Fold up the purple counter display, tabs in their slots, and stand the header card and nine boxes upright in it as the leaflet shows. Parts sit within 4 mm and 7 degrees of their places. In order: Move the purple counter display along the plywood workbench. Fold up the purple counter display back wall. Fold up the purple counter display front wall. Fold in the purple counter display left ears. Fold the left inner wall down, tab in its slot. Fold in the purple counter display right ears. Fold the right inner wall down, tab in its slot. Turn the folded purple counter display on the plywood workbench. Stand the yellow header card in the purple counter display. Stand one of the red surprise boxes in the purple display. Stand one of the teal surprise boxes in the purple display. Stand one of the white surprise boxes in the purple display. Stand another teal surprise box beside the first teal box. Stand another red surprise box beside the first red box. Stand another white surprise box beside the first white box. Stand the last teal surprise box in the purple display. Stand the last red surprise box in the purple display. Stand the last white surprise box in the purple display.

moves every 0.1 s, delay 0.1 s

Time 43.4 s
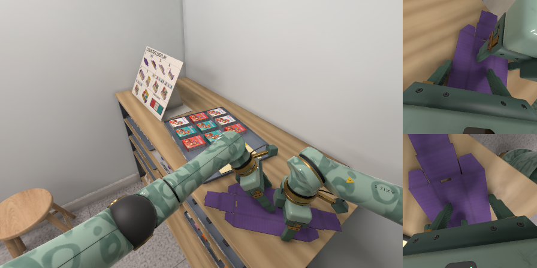C537 R557630322501600502478502402082e612572274 L554624339561577482478494403079e468584298 E507536

L502491490492503501500
R500501505 L501492489493503501500
R500501504 L501492489494502500500
R500501503 L500493489495502500500
R500501502 L499493489495502501500
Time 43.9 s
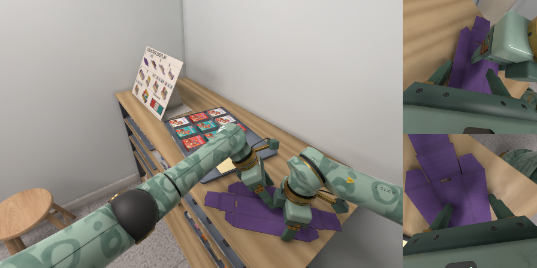C537 R557630322501600502478502402082e612572274 L554619337560576476478487403078e469581300 E507536

hold
hold
hold
L500500497
L500498495498501500500
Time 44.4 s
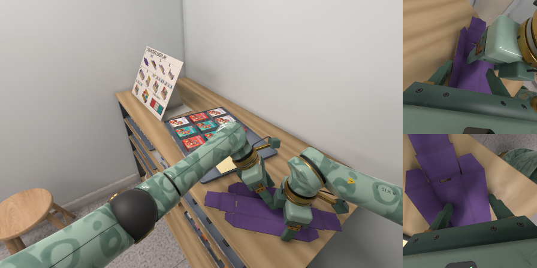C537 R557630322500600502479502402081e613572274 L554618335559576473477484404078e469581300 E507536

R501501502 L499496492496501501500
R501500501 L498499493
L499506497500500500500
L499511499503500499485
L500514501505501498500
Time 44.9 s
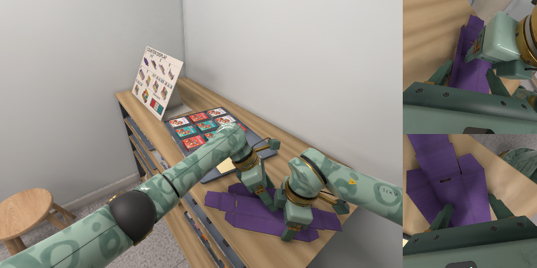C537 R557630322500600503478503402081e613572273 L553619333559576472477483404077e468582299 E507536

L500516502507501498478
L501516502508500498500
L501514500508500498489
R500501502 L500511497507500498500
R500501503 L500508494506500499500
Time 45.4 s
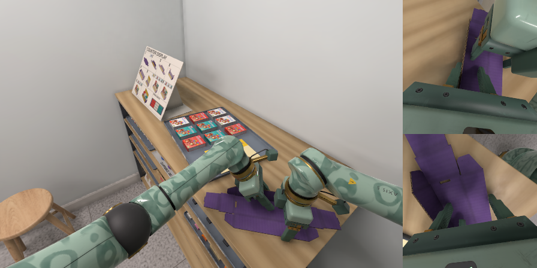C537 R558630321500600503478503402081e613572273 L554626335562576482476496403036e466588297 E507536

R500502506 L501504491
R500502507 L501503491
L502503492
hold
R500502507502501500500
hold
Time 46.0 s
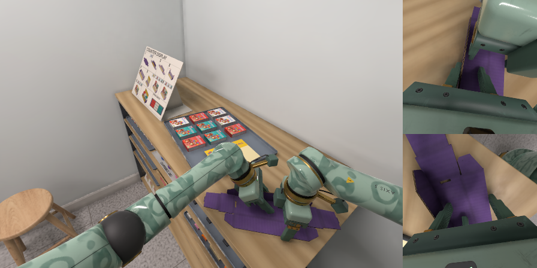C537 R557630322501600502478502402081e612572274 L553627334563577487478502403038e463592295 E507536

R500501507
R500500507
R500498507
R500497507
R500496506503501500500
R500494506505501500500
R500493507506501500500
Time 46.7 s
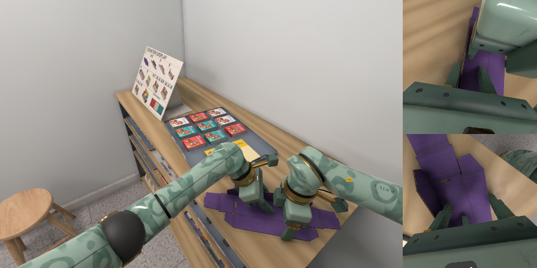C537 R557629322501600502479502402082e612572274 L553627334563577487478502403038e463592295 E507536

R500493507506501499500
R500493507506501499500
R500492507506502500500
R501492508506502500500
R501492508
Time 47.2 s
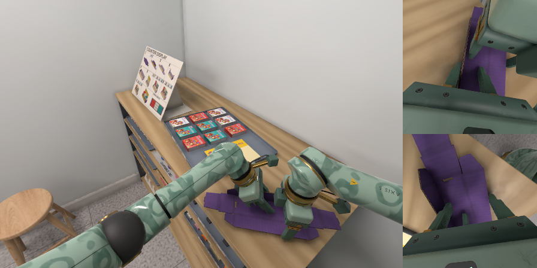C537 R557627322502600507479507403082e613571274 L553627334563577487478502403038e463592295 E507536

R501494505 L501503494
R501495499502501500500 L501502498
R501499494499501501500 L500503500
R500505489496501501500 L499502502
R499508492497500501500 L499502502
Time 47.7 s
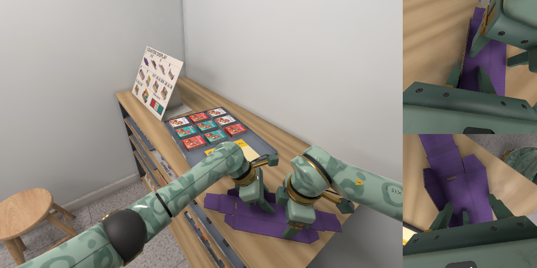C537 R558626321502600508478508403080e614570273 L554627334563576485476500403036e464591295 E507536

R499510497498500501500
R500508503 L499502500
R501504509499500500500 L500502498
R500500510 L500502496
R499499511 L501502493
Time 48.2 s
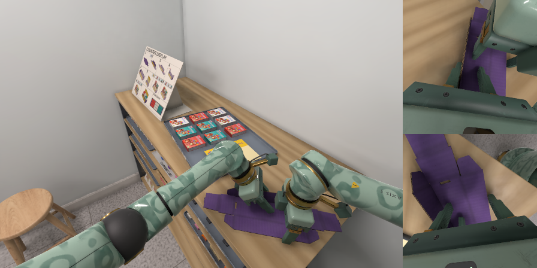C537 R558630320500600503478503403081e613572273 L554627334563577485476500403036e464591295 E507536

R499497509503501500500 L501502493
R500495508505501499500
R500493508506501499500 L502503493
R501490508507501499500
R501489509508501499500
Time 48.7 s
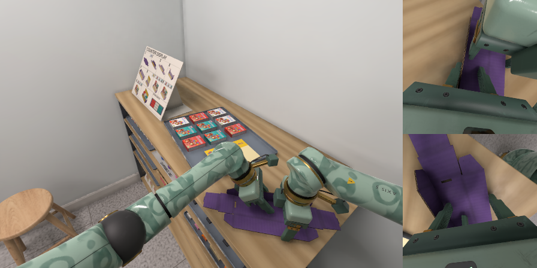C537 R557629322502600504479504402082e613571274 L553627334563577487477501403037e463591295 E507536

R501488509509501499500e504492500 L502502494
R502487510510501499500e505490500
R502487511511502498500e506490499 L501502495
R503487511511502498500e505492499 L501502496
R502489507508501499500 L500502499
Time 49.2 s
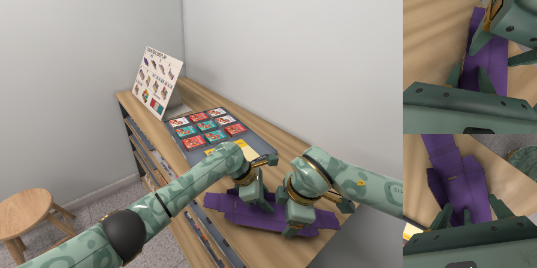C537 R558623324504599516479516404080e615567274 L554627333563577486477501403036e463591295 E507536

R503490507506500499500
R502493504
hold
hold
R500500500501500500500
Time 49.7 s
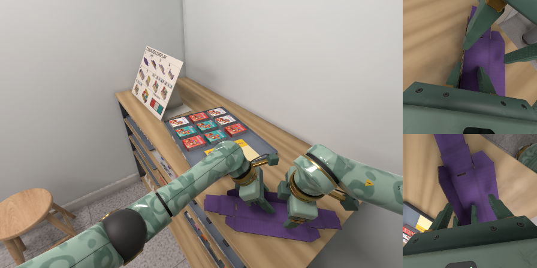C537 R559620326505597523479524405080e616565273 L554626333563576485476500403036e464591295 E507536

hold
hold
R499499496494500501500 L500503500
R499499492489500503500 L499503501
R498498490487500504500 L499503502
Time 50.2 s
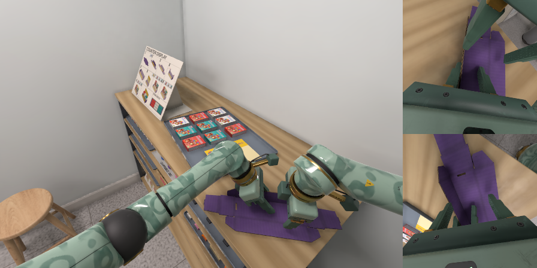C537 R558620325505598521478521405080e616565273 L554626333563576484476500403036e464591295 E507536

R498500489487500503500
R497512488 L499502502
R497524487497500500500
R499525491
R500517497
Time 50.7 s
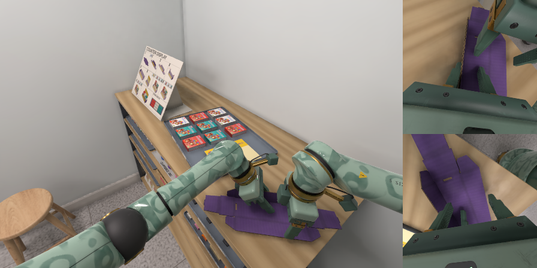C537 R557625319501600504478504403080e615567274 L554626334563576484476499403036e464590295 E507536

R500509502
R501503505
R501501506
R501500506
R501501507 L500502499
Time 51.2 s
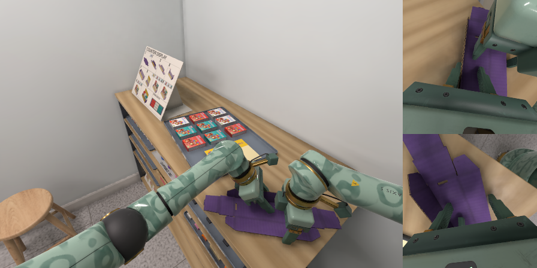C537 R558629320501600503478503403081e614570274 L554626334563576484476500403036e464590295 E507536

R499501507 L500502496
R499501509 L500502494
R499502510 L501502493
hold
hold
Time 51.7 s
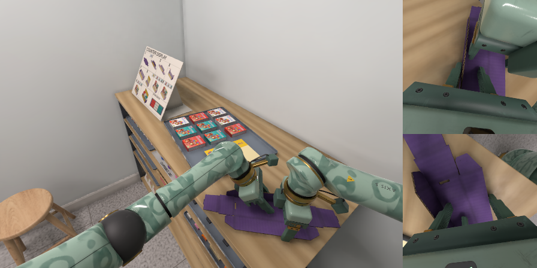C537 R557630322501600502478502402082e613570275 L553626334562577486477501403037e463591295 E507536

hold
R500500508
R500499508
R500498508
R500497507
